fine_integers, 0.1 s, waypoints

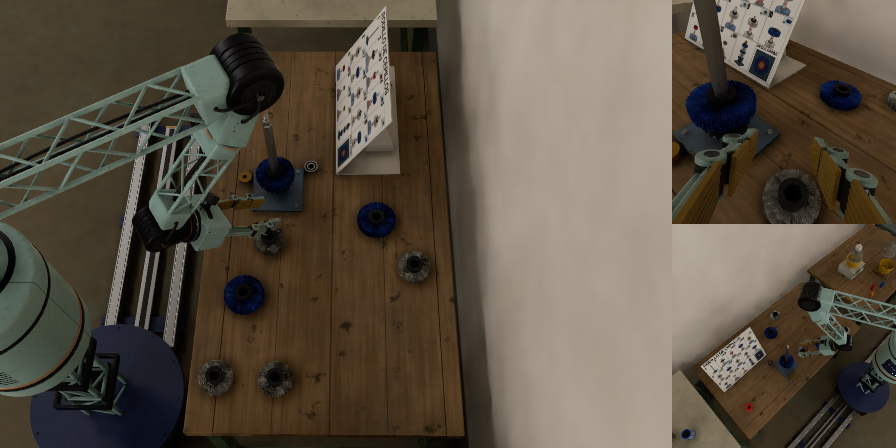R 360 -539 124, 46 -65 -60, -82 -57 -1, 68. Base. Camera -522 -760 1712, 47 1 -88, 1 -100 -1
36001,-53944,12436,22112,-11624,11016,6781,0,0,0

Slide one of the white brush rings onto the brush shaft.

33343,-54098,11236,21735,-11977,10773,6781,-2,1,5
